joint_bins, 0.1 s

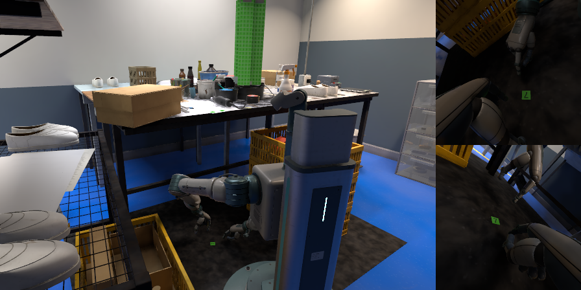R joints 17 11 126 71 -155 -34 16, 483 73 23, 9 8 -99, 74 67 12, 0, tips 33 78 95, 29 110 115, 6 29 74, -8 26 69, -19 29 64. L joints 77 45 58 71 -48 -39 -48, 531 251 96, -12 20 -97, -43 87 24, 47, tips 15 -1 123, 15 -90 122, 6 -36 86, -9 -31 77, -19 -32 70. Torso joints 239. Camera -800 504 1083, 92 -23 -32, -24 -97 1

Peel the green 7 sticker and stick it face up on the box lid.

128 128 128 128 128 128 128 0 128 128 128 128 128 128 128 128 128 128 128 128 128 128 128 124 130 131 129 128 134 135 125 128 125 128 128 130 128 128 128 128 128 128 128 128 128 128 128
